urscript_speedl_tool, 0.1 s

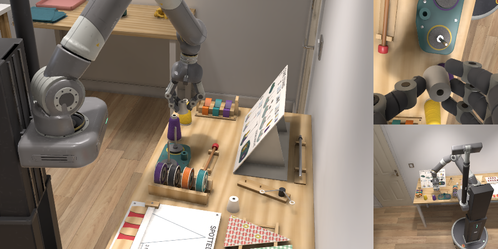R -4 818 1544, -9 100 2, -99 -9 11, 30, tips 0 -25 175, 30 21 176, 0 29 178, -30 20 176. Base. Camera 1010, 1 51 86, 100 -1 0

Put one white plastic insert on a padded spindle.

speedl(in_tool([0.132, 0.052, 0.053, 0.00, 0.00, 0.00]), a=5)
rq_move(229)
set_thumb([0.000, 0.000, 0.000])
set_index([0.000, 0.000, 0.000])
set_middle([0.000, 0.000, 0.000])
set_ring([0.000, 0.000, 0.000])
set_base([0.000, 0.000, 0.00])
